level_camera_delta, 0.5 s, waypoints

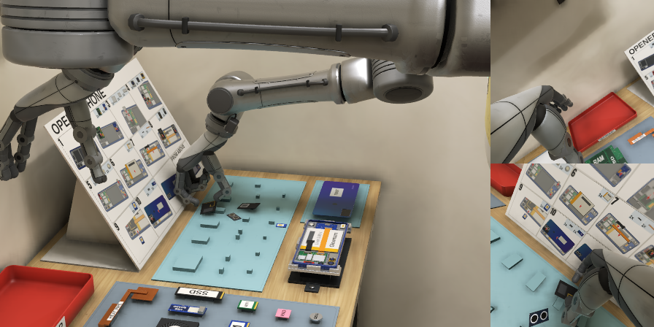R -92 716 1474, 22 97 -12, -97 23 10, 16, tips 16 28 122, 17 74 124, 7 47 80, -11 43 71. L -258 426 988, 0 100 0, 97 0 -23, 104, tips 9 10 133, 25 -112 135, 6 -113 135, -11 -113 131. Base. Camera 736, -1 39 92, 100 2 0

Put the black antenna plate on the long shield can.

R502510499501500500501t500501500i500499500m500500500r500500500 L501500500500500500500 B501500500
